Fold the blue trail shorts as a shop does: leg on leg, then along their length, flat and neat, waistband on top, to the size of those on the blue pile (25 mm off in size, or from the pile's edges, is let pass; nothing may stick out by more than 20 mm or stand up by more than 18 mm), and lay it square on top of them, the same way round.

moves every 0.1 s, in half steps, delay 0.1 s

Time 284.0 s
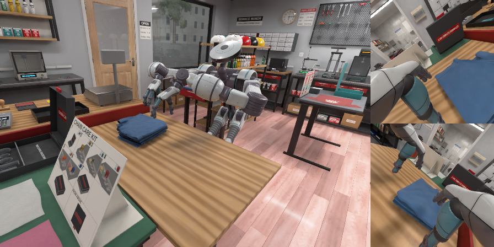C523 R448602578495599491454490412119t523486652i530630654m506630654e432567717 L474599519491599491570513571119t521513652i530370653m505370655e602575504

R482490530496500503500t498500500 L547492539e531496494
R482490530496500503500t498500500 L550492543498502500500e531492494
R482492530496500503500 L550492543498502502500e531494494
R482494532496500501500 L550496545498502502500e529498494
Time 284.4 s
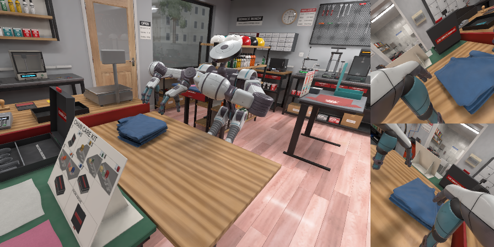C523 R444600585493599488454486412119t521486652i530630654m506630654e435567726 L484597528489599489571516569119t521513652i530370653m505370655e610575502

R480494533496502501500 L550496545498502500500
R480494533496502503500 L550496547498504500500
R480496533496500503500 L551498549
R482498530496500501500 L551498549498502500500e518494498
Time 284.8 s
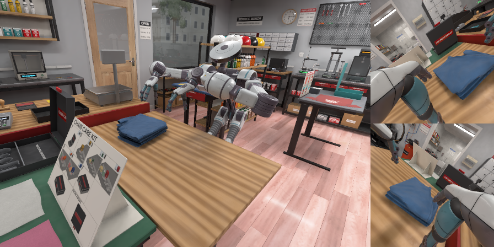C523 R440599591492599485454483413119t521486652i530630654m506630654e439568735 L495597538486598488572518567119t521513652i530370653m505370655e616575501

R482498530496500501500 L549498549498502500500e520492496
R483498528 L543498542498502500500e512492500
R486498521498500502500 L536500536500502500500
R490500512 L523500524
